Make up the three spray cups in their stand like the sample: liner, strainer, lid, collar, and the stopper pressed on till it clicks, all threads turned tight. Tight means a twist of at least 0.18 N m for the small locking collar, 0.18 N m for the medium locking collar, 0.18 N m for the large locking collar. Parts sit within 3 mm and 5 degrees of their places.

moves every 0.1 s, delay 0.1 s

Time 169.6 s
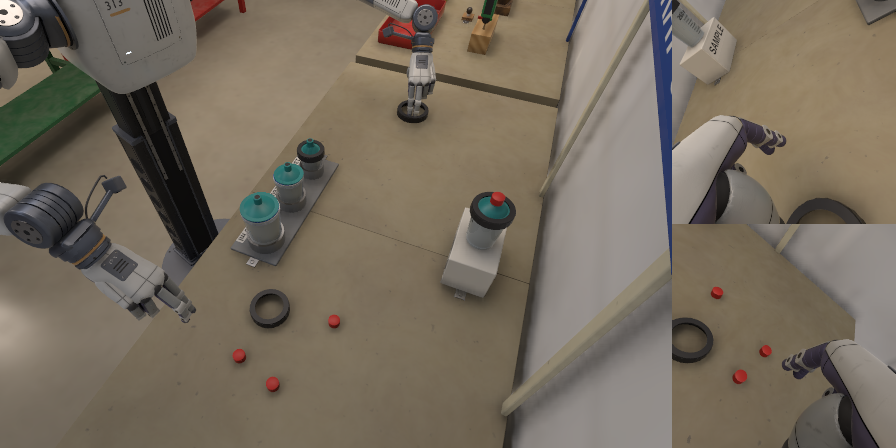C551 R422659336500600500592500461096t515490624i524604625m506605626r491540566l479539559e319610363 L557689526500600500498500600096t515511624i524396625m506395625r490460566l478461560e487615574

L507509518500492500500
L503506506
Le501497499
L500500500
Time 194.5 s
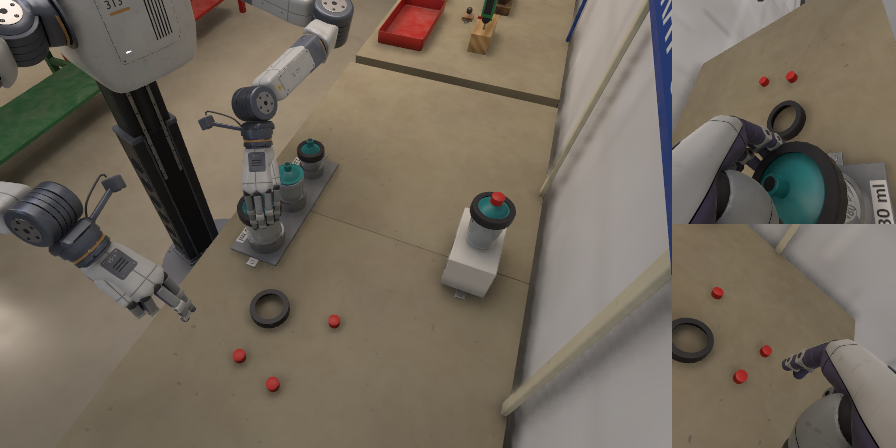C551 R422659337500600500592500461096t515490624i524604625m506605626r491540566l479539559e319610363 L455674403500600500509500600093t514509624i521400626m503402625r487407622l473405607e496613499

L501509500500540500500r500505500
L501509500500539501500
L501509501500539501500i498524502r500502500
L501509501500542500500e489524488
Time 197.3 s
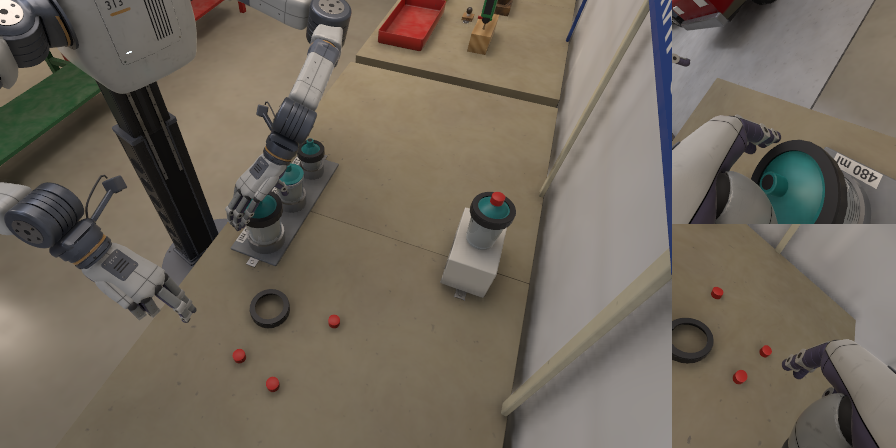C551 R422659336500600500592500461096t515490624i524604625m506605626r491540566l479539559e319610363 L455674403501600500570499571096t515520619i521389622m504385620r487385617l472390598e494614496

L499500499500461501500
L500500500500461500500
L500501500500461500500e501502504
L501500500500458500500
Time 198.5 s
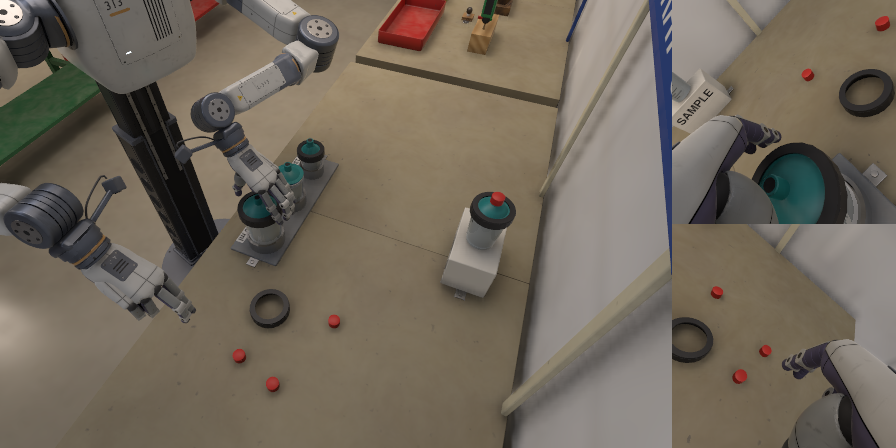C551 R422659336500600500592500461096t515490624i524604625m506605626r491540566l479539559e319610363 L455674403500600500416500554096t515520619i521389622m504385620r487385617l472388597e484623484

L501501501i500496497
L500501501500500500500i500496497
Li500496497
Lt500496503i500504502m500504503r500505503l500504503
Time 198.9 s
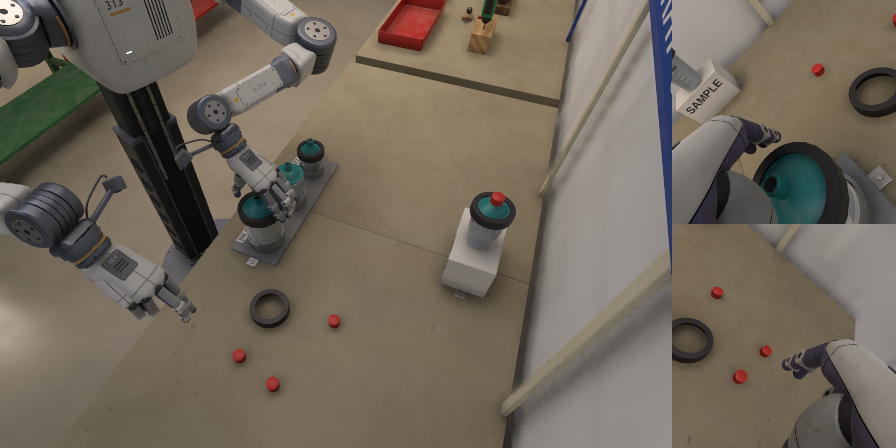C551 R422659336500600500592500461096t515490624i524604625m506605626r491540566l479539559e319610363 L455674404500600500415500552096t515520619i521389622m504385620r487385617l472388597e484624484

Li500510504m500505503
Lt500495503m500505503r500505503l500506504
Lt500494503m500505503r500505502l500507505
Lt500493502i501500500m500505502r500505502l500505503
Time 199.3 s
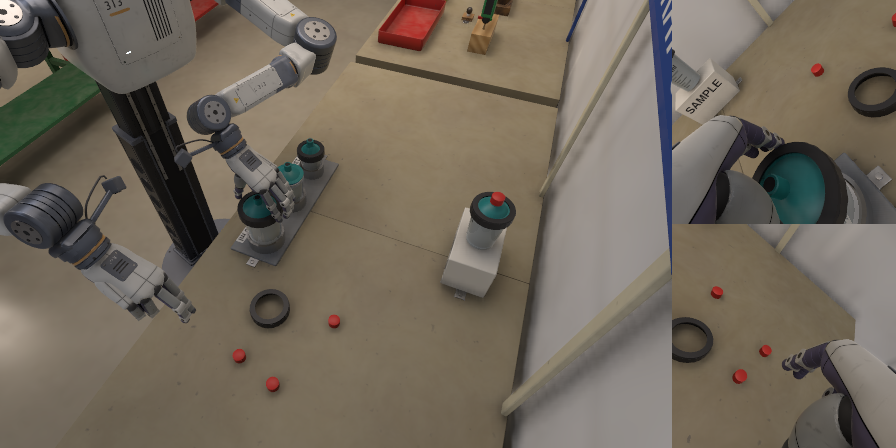C551 R422659336500600500592500461096t515490624i524604625m506605626r491540566l479539559e319610363 L455674403500600500415500552096t515513623i521398625m504392625r487392621l472396602e484624484

Lt500495502i500498499m500505501r500505501
Lt500501499m500505500r500506500l500501501
Lm500505500r500505500
Lm500505500r500505500l500497498
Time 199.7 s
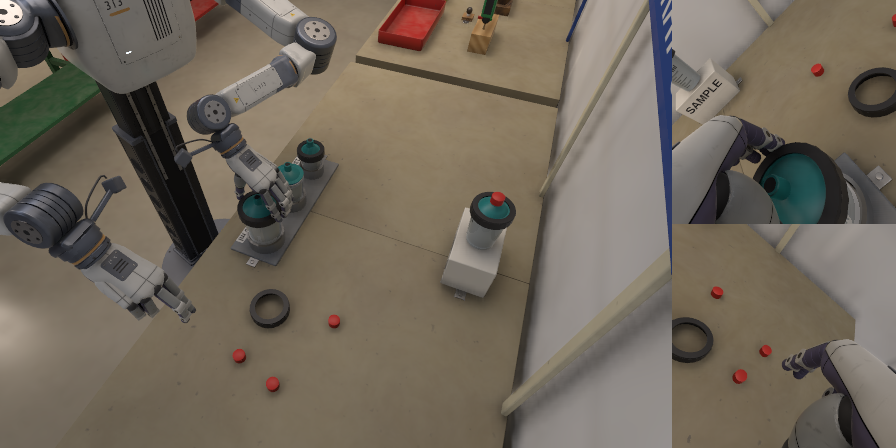C551 R422659336500600500592500461096t515490624i524604625m506605626r491540566l479539559e319610363 L455674403500600500415500552096t515513622i521398625m504398625r487399621l472397603e484624484

Lt500502499m500505500r500506500
Lm500505500
Lm500505500r500505500l500498499
Lt500493502i500501500m500502500r500500501
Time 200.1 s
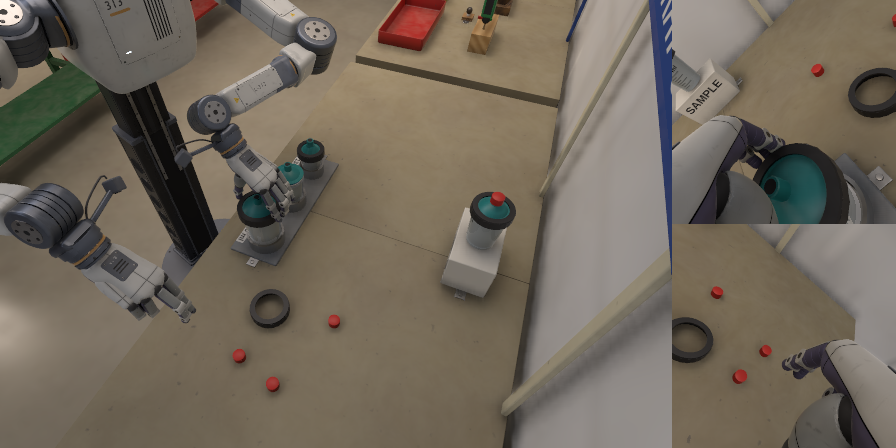C551 R422659336500600500592500461096t515490624i524604625m506605626r491540566l479539559e319610363 L455674403500600500415500552096t515515621i521399626m504403625r487406621l472393601e484624484

Lt500470505i500513503m500508501r500499500l500501500
Lt501449501i499524503m500514500l500504502
Lt502443496i499529502m500518499l500502501
Lt503443496i499530501m500523497r500501500
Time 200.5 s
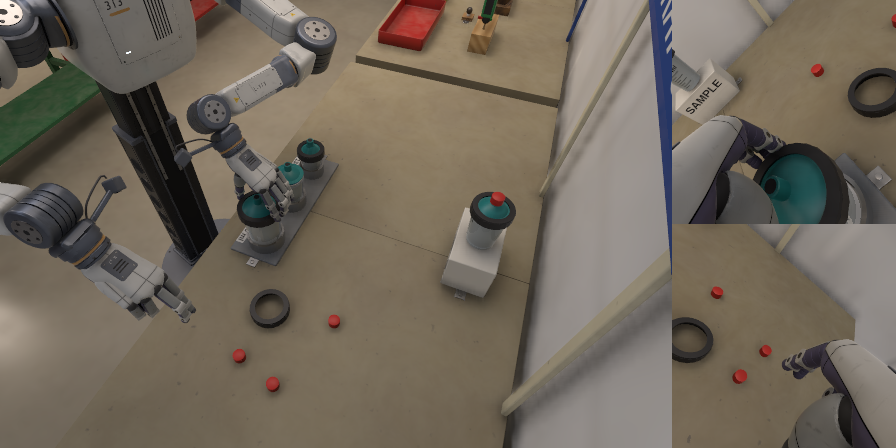C551 R422659336500600500592500461096t515490624i524604625m506605626r491540566l479539559e319610363 L455674403500600500415500553092t515509623i520401626m504402625r487404621l472396602e484623484

L501504500t503439496i500535499m500525497r500506500
L502507500500501500500
L501509500500512499500m500523498
L501511500500527499500i500531499r500508500
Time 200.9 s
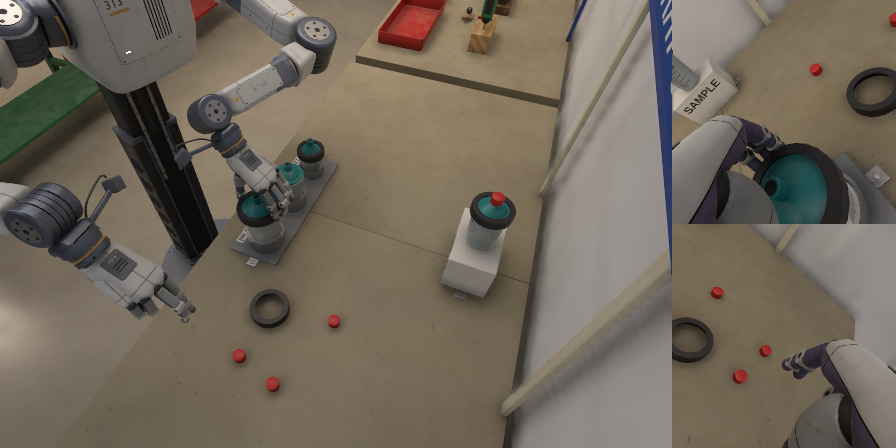C551 R422658336500600500592500461096t515490624i524604625m506605626r491540566l479539559e319610363 L455674403499600500421499561092t515510623i521404626m504404625r487409621l472396602e485623485

L501513500500542499500e521490528
L501516501500552500500t503436496m500521498r501508500e523487533
L500518502500557500500r501505500e521485532
L499520503499558500500e517480524
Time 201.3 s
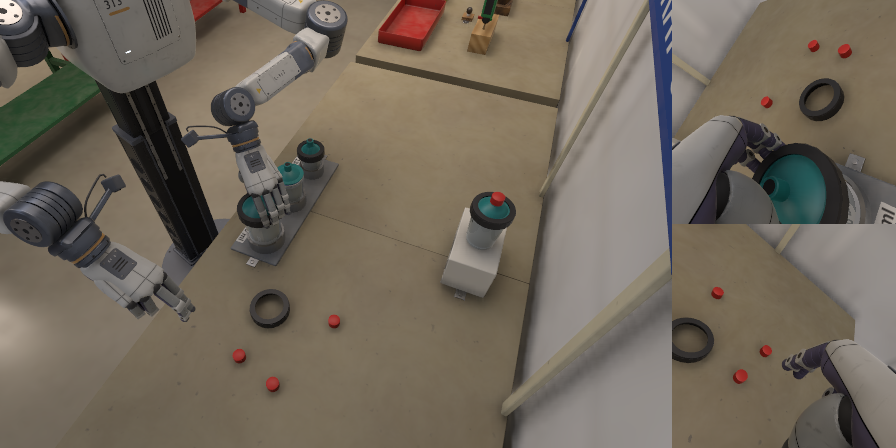C551 R422658337500600500592500461096t515490624i524604625m506605626r491540566l479539559e319610363 L455674403499600501479499598092t514511623i521404626m504404624r487410621l472396602e493616495

L500521503499549500500e511479513
L501522503499538500500e506486507
L502522503499531500500
L502522504499530500500
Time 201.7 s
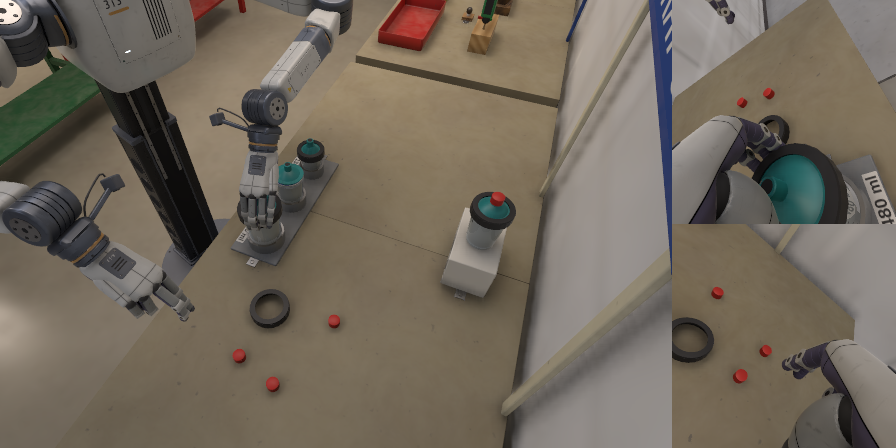C551 R421658337500600500592500461096t515490624i524604625m506605626r491540566l479539559e319610363 L454675403501600501525499597092t515512623i520404626m503404624r487410621l472396602e496606497

L502522503500530501500m501520499r500503500
L502522503500530501500
L503522503500530501500i500531500r500501500
L502521503500530502500
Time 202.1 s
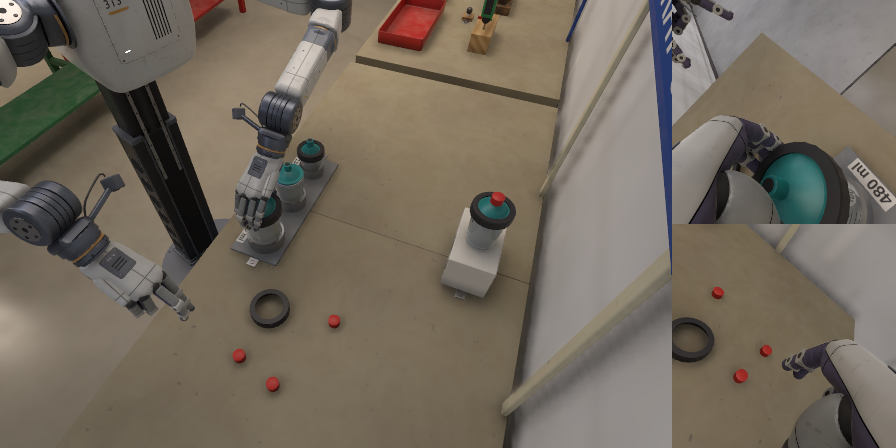C551 R421658337500600500592500461096t515490624i524604625m506605626r491540566l479539559e319610363 L454675403502600500560499580092t519511623i520404626m504405624r487411621l472396602e495607495

L501521503500525502500
L502521503500518502500
L502521503500513502500
L502521502500512502500
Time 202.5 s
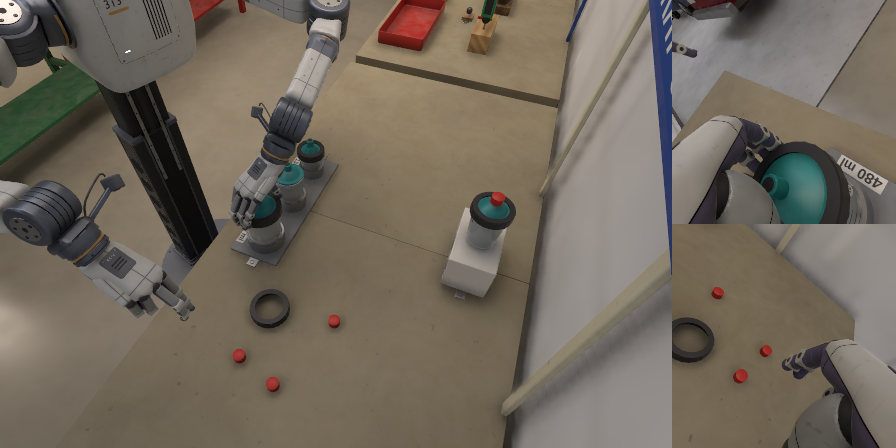C551 R422658337500600500592500461096t515490624i524604625m506605626r491540566l479539559e319610363 L454675403501600500578499562092t520511623i520403626m503405624r487411621l472396602e493612493

L502521502501512502500
L502521503501511502500
L502521503501508502500
hold
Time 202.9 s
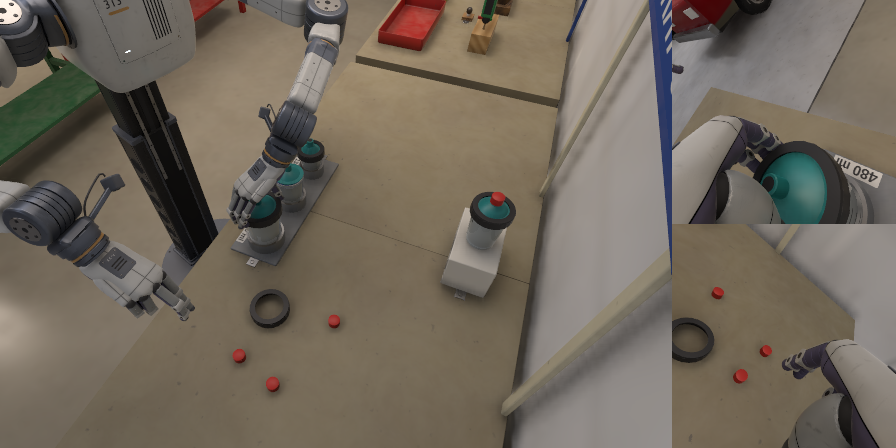C551 R422658337500600500592500461096t515490624i524604625m506605626r491540566l479539559e319610363 L454675403501600499585499552092t520511624i519403625m503404624r487411621l472396602e492613491

hold
L501510501500501501500t498445500i501527501m501517500e500502500
R503502498 L500500500500500500500t499477504i500511502m500507501r500501500
R505504501500499500500 L500499500t500501500i500499500m500499500r500499500l500499500
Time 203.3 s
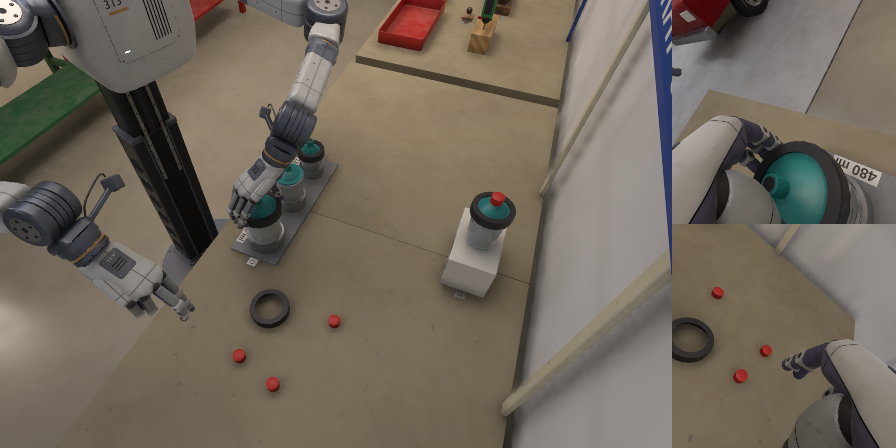C551 R422659337500600500592500461096t515490624i524604625m506605626r491540566l479539559e319610363 L454674403502600500585498553092t521510624i519402625m503404625r487410621l472396602e492611491

R509507506500498500500 L500499500t500503499i500498500m500498500r500497500l500497498
R517514512500495500500 Lt500504499i500496500m500496500r500495500l500495497
R527521515500493500500 L500498500t498509495i501486495m500482496r500481497l499488490
R535528516500491500500 L500495500t496511493i501486494m501483495r501480496l500491493
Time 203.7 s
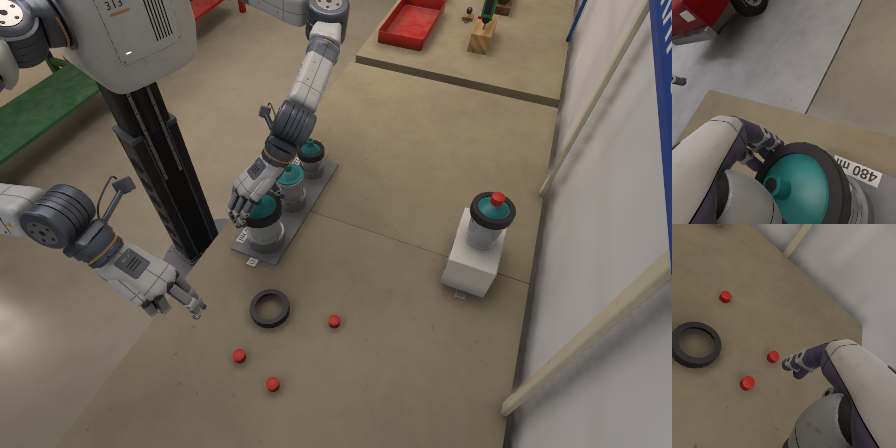C551 R428663340500600500594500466096t515490624i524604625m506605626r491540566l479539559e324613362 L454674403501600500585499552096t520517621i519395624m503396624r487402621l471389598e492611491

R540531517500491500500e535517497 L501489500501500501500t495505496i501491495m501489496r501483496
R541532518500490500500e537516498 L504477505t497500500i501497498l501500500
R541531519500490500500 L508466512500500501500t498498501l500504503
R540531519500490500500 L516465524t499499500
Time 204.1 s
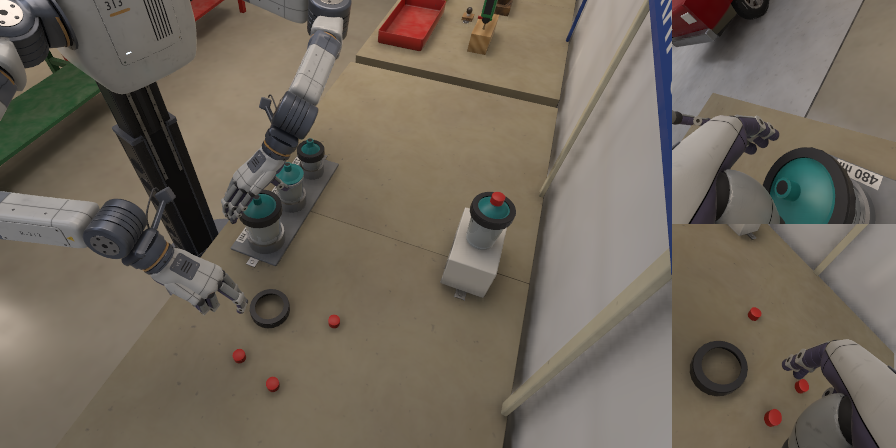C551 R446677348500600501598501481096t515490624i524604625m506605626r491540566l479539559e339620362 L456663406500600500585500552096t516521619i521386620m504385620r488385617l472388596e494607493

R539531519500490500500 L523471535500499500500t499499499l500502501e517482536
R536531518499491500500 L529484544500498500500m500500501e517489546
R531528515499492499500 L532493549e515494552
R521522510500495499500 L533499551501498501500e512498556
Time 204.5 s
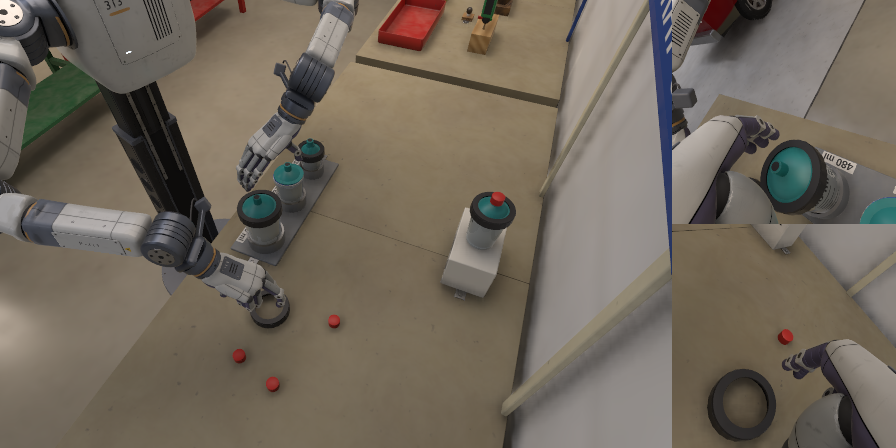C551 R460689355500600500600500493096t515490624i524604625m506605626r491540566l479539559e354627365 L467657424500600499584500554096t515520618i521386620m504385621r488385617l472389597e501603511

R512514505500497500500 L533500551e508499555
R505506502 L533501551501498500500e504500554
L533501552e501498553
L533502552500498500500e497499553
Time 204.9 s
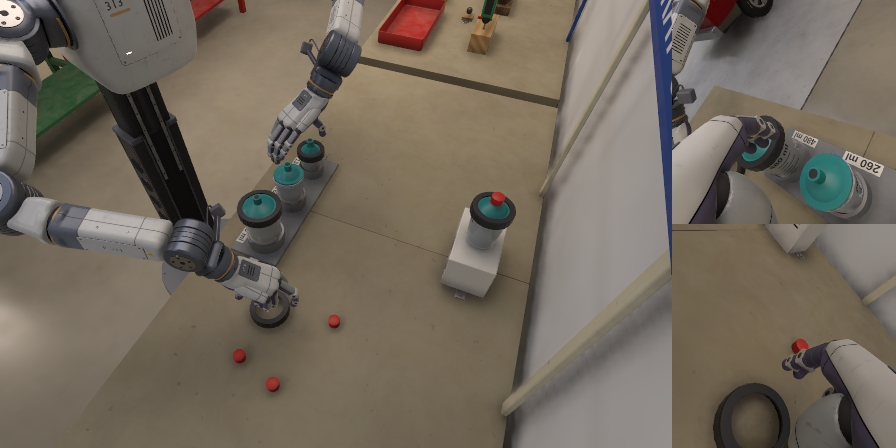C551 R462691356499600500600501495096t515490624i524604625m506605626r491540566l479539559e357630366 L479657442500600500583500556096t515520618i521386620m504385621r488385617l472388597e503602533

L534502551e494500551
L534502551500498500500e492496546
L534502551501498500500
L534501552
